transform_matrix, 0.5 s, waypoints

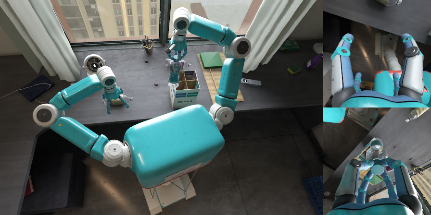R 374 -164 1252, 0 -2 -100, 97 -23 0, 24, tips 0 -18 122, 19 0 123, 0 19 123, -19 0 123. L 340 197 1079, 0 -1 -100, 72 -69 1, 126, tips 0 71 123, 71 0 123, 0 -71 123, -71 0 123. Base. Camera -224 193 1930, 45 -22 -87, -38 -92 4
right matrix: 0.228 0.974 0.001 0.374 0.973 -0.228 -0.017 -0.164 -0.016 0.005 -1.000 1.252; gripper: 0.024; thumb: 0.000 -0.018 0.122; index: 0.019 0.000 0.123; middle: 0.000 0.019 0.123; ring: -0.019 0.000 0.123
left matrix: 0.695 0.719 0.001 0.340 0.719 -0.695 -0.008 0.197 -0.005 0.006 -1.000 1.079; gripper: 0.126; thumb: 0.000 0.071 0.123; index: 0.071 0.000 0.123; middle: 0.000 -0.071 0.123; ring: -0.071 0.000 0.123
base: 0.000 0.000 0.000

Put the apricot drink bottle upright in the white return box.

right matrix: 0.753 0.658 -0.001 0.356 0.657 -0.753 -0.015 -0.265 -0.010 0.011 -1.000 1.248; gripper: 0.008; thumb: 0.000 0.005 0.109; index: -0.010 -0.007 0.105; middle: 0.001 -0.004 0.110; ring: 0.008 -0.007 0.106
left matrix: 0.694 0.720 0.001 0.340 0.720 -0.694 -0.007 0.196 -0.005 0.006 -1.000 1.079; index: 0.070 0.000 0.123
